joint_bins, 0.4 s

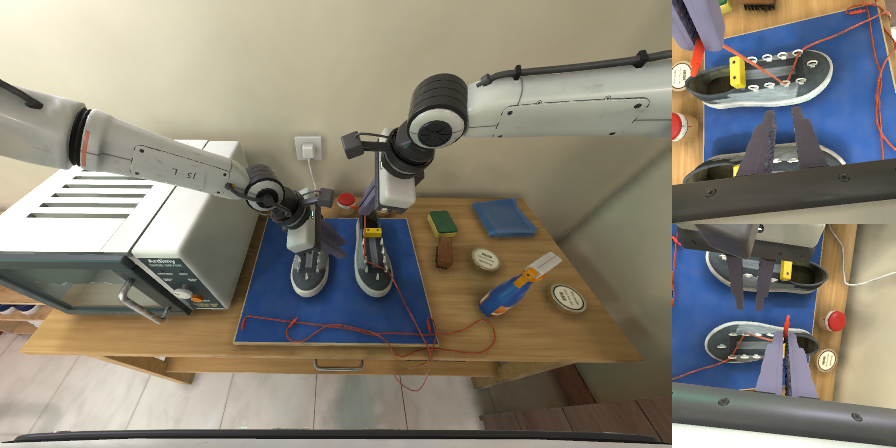R joints 108 32 -107 107 86 -62 -11, 509 -62 252, 34 20 -92, 94 -6 33, 4. L joints 106 21 -131 99 -71 23 -28, 482 -8 139, 14 -50 -85, -99 -4 -15, 22. Torso joints 362. Base. Head 0 49. Camera 148 0 608, 66 0 -75, 0 -100 0

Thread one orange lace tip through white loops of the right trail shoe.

157 131 144 127 142 116 123 1 128 128 128 128 128 128 128 43 128 128 128 128 128 128
